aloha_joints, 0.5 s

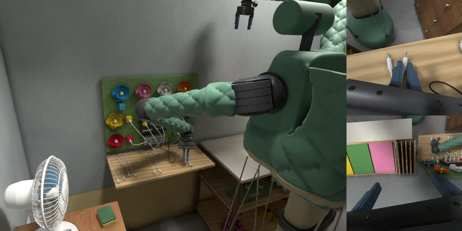R joints -18 136 40 101 -46 93 -144, 660 -338 883, 0 0 -100, 0 100 0, 110. L joints 70 21 -113 85 91 -87 32, 622 68 39, -45 32 -83, 58 82 0, 10. Torso joints 902. Base. Camera -403 910 906, 76 -53 -38, -56 -83 5
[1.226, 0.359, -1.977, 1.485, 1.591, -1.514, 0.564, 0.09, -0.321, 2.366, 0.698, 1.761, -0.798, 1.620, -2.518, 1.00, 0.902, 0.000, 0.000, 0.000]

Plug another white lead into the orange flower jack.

[1.398, 0.255, -2.061, 1.599, 1.430, -1.629, 0.122, 0.00, -0.321, 2.367, 0.699, 1.762, -0.798, 1.619, -2.516, 1.00, 0.902, 0.000, 0.000, 0.000]
